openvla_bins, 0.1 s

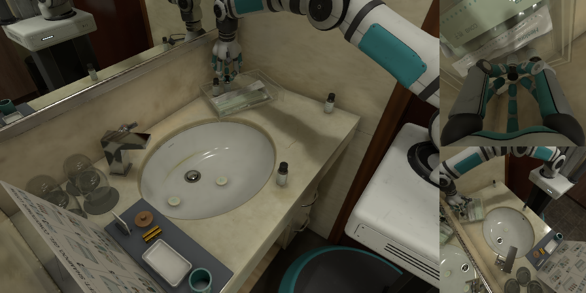R 29 -281 1089, 2 67 75, -62 -58 53, 32, tips 0 -24 146, 23 -7 147, 14 19 147, -14 19 146, -23 -8 146. Base. Camera 1416, -4 -74 -68

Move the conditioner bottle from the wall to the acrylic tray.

131 118 117 130 136 135 59 128 128 128 128 128 128 128 128 128 128 128 128 128 128 128 128 128 128
